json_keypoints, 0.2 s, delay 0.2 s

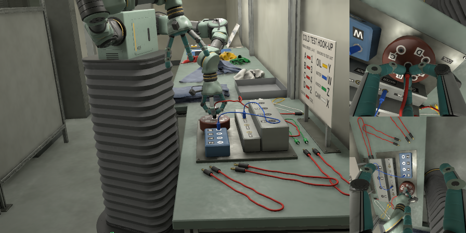R 475 -291 367, 25 -4 -97, -95 17 -26, 142, tips 0 -82 147, 71 41 147, -71 41 147. L 475 -71 87, 7 -1 -100, -97 22 -7, 10, tips 0 12 132, 11 -7 132, -12 -7 132. Base. Camera 1059 -1486 561, -46 84 -29, 88 46 -8
{"right": {"points": [444.8, -286.2, 482.6, 552.5, -304.8, 387.6, 398.3, -277.3, 345.8], "thumb": [0.0, -81.9, 146.7], "index": [70.8, 40.8, 146.7], "middle": [-70.8, 40.8, 146.7]}, "left": {"points": [467.3, -69.4, 207.0, 460.8, -67.8, 86.2, 490.0, -74.3, 88.3], "thumb": [0.0, 12.3, 132.0], "index": [10.7, -6.7, 132.3], "middle": [-12.3, -7.0, 131.9]}, "base": [0.0, 0.0, 0.000]}

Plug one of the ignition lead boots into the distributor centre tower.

{"right": {"points": [444.4, -286.0, 482.8, 552.0, -304.7, 387.7, 397.9, -277.2, 345.9], "thumb": [0.0, -81.8, 146.7], "index": [70.7, 40.7, 146.8], "middle": [-70.7, 40.7, 146.8]}, "left": {"points": [466.4, -68.7, 206.1, 455.1, -65.9, 85.1, 493.5, -74.5, 87.7], "thumb": [0.0, 18.4, 132.2], "index": [15.8, -8.7, 132.4], "middle": [-14.8, -8.5, 132.1]}, "base": [0.0, 0.1, 0.000]}
